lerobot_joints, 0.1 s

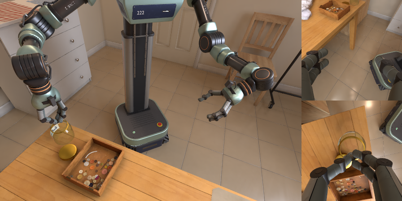R joints 0 62 95 -118 92 61, 420 -525 127, 0 0 -100, -55 84 0, 0, tips 0 -9 146, 12 9 147, -12 7 147. L joints 44 0 49 53 -104 -8, 585 57 152, -20 -78 -59, -96 27 -2, 92, tips 0 55 145, 12 -54 146, -12 -54 146. Torso joints 717. Camera 937 -386 639, -66 33 -68, 39 92 6
{"right_j1.pos": 0.2, "right_j2.pos": 61.8, "right_j3.pos": 94.8, "right_j4.pos": -118.3, "right_j5.pos": 92.3, "right_j6.pos": 60.8, "right_grip.pos": 0, "right_thumb_x.pos": 0.0, "right_thumb_y.pos": -9.3, "right_thumb_z.pos": 145.5, "right_index_x.pos": 11.5, "right_index_y.pos": 9.1, "right_index_z.pos": 147.0, "right_middle_x.pos": -11.5, "right_middle_y.pos": 6.9, "right_middle_z.pos": 147.0, "left_j1.pos": 43.8, "left_j2.pos": 0.3, "left_j3.pos": 49.3, "left_j4.pos": 53.5, "left_j5.pos": -103.7, "left_j6.pos": -7.8, "left_grip.pos": 73, "left_thumb_x.pos": 0.0, "left_thumb_y.pos": 55.2, "left_thumb_z.pos": 145.3, "left_index_x.pos": 11.5, "left_index_y.pos": -53.5, "left_index_z.pos": 146.4, "left_middle_x.pos": -11.5, "left_middle_y.pos": -53.8, "left_middle_z.pos": 146.4, "t1.pos": 716.5}

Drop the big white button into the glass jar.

{"right_j1.pos": -0.5, "right_j2.pos": 60.2, "right_j3.pos": 93.5, "right_j4.pos": -119.9, "right_j5.pos": 91.4, "right_j6.pos": 58.0, "right_grip.pos": 0, "right_thumb_x.pos": 0.0, "right_thumb_y.pos": -1.5, "right_thumb_z.pos": 142.2, "right_index_x.pos": 11.5, "right_index_y.pos": 1.7, "right_index_z.pos": 143.7, "right_middle_x.pos": -11.5, "right_middle_y.pos": 0.0, "right_middle_z.pos": 143.9, "left_j1.pos": 43.9, "left_j2.pos": 0.3, "left_j3.pos": 49.3, "left_j4.pos": 53.4, "left_j5.pos": -103.6, "left_j6.pos": -7.9, "left_grip.pos": 74, "left_thumb_x.pos": 0.0, "left_thumb_y.pos": 56.0, "left_thumb_z.pos": 145.2, "left_index_x.pos": 11.5, "left_index_y.pos": -54.5, "left_index_z.pos": 146.3, "left_middle_x.pos": -11.5, "left_middle_y.pos": -54.4, "left_middle_z.pos": 146.3, "t1.pos": 716.5}
